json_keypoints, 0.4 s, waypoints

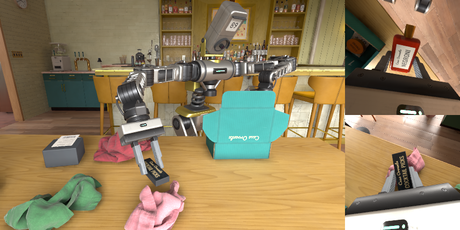R 498 -666 140, 56 -1 -83, -2 -100 0, 36. L 380 28 117, 0 0 -100, -1 100 0, 58. Base. Camera 873 -857 402, -79 54 -28, 56 83 0
{"right": {"points": [431.0, -664.9, 239.7, 498.3, -638.3, 140.0, 497.3, -694.2, 140.1]}, "left": {"points": [379.4, 28.3, 236.5, 379.2, 67.3, 116.5, 380.1, -10.6, 116.5]}, "base": [0.0, 0.0, 0.000]}

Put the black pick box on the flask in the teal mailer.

{"right": {"points": [430.4, -665.8, 239.8, 497.8, -640.7, 140.2, 496.8, -693.2, 140.2]}, "left": {"points": [379.2, 27.7, 237.2, 379.1, 64.9, 117.3, 379.9, -9.4, 117.2]}, "base": [0.0, 0.0, -0.230]}
